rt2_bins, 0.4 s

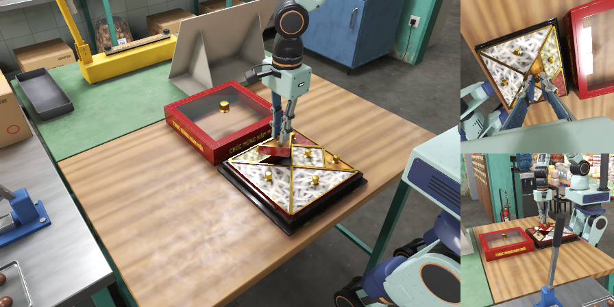R 382 235 128, 0 0 -100, 100 7 0, 15. Camera -163 701 656, 66 -39 -64, -52 -85 -2

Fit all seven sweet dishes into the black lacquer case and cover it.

0 130 122 125 129 128 134 255
